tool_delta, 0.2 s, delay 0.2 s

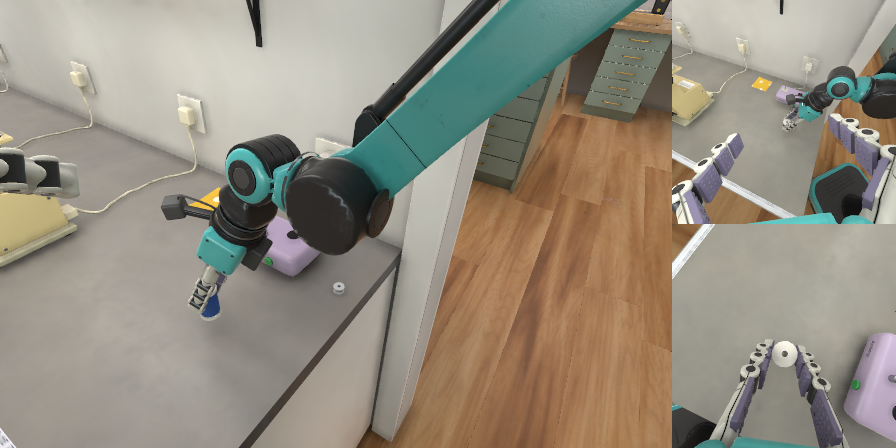R -180 434 411, -43 89 13, 30 0 95, 31. L -246 163 248, 20 58 79, 97 -24 -7, 116. Camera 1246, 2 59 81, 100 -3 0

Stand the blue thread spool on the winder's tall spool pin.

R523584440495500511491 L500500500500500500500
